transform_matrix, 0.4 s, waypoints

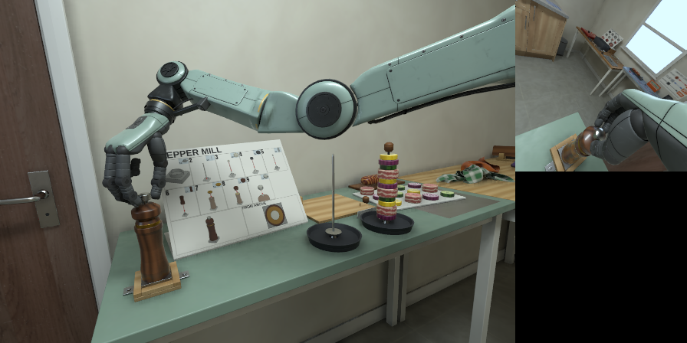R 810 135 200, 0 1 -100, 23 97 1, 26, tips 19 34 149, 30 80 149, 8 78 150, -13 48 79. Base. Camera 404 488 325, 40 -90 -19, -92 -39 -6
matrix: -0.973 0.229 0.001 0.810 0.229 0.973 0.007 0.135 0.000 0.007 -1.000 0.200; gripper: 0.026; thumb: 0.019 0.034 0.149; index: 0.030 0.080 0.149; middle: 0.008 0.078 0.150; ring: -0.013 0.048 0.079
base: 0.000 0.000 0.000

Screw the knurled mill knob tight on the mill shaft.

matrix: -0.974 0.229 0.001 0.810 0.229 0.974 0.007 0.135 0.001 0.007 -1.000 0.200; gripper: 0.022; thumb: 0.019 0.036 0.149; index: 0.030 0.078 0.150; middle: 0.008 0.076 0.150; ring: -0.014 0.048 0.080
